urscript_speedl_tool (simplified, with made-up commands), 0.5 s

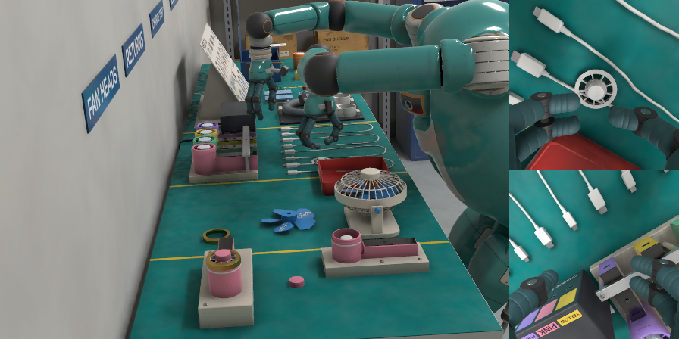R -7 546 1955, 1 100 0, -48 0 -88, 70, tips 0 -44 144, 12 43 145, -12 43 145. L 137 614 1817, 0 100 -1, 86 1 52, 24, tips 0 21 129, 12 -20 131, -12 -20 131. Base. Camera 661, -2 34 94, 100 6 0

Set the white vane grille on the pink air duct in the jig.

right: speedl(in_tool([0.000, 0.000, 0.000, 0.00, 0.00, 0.00]), a=5)
right: rq_move(115)
right: set_thumb([0.000, 0.000, 0.000])
right: set_index([0.000, 0.000, 0.000])
right: set_middle([0.000, 0.000, 0.000])
left: speedl(in_tool([0.006, 0.005, 0.029, 0.00, 0.00, 0.00]), a=5)
left: rq_move(208)
left: set_thumb([0.000, 0.000, 0.000])
left: set_index([0.000, 0.000, 0.000])
left: set_middle([0.000, 0.000, 0.000])
set_base([0.000, 0.000, 0.000])
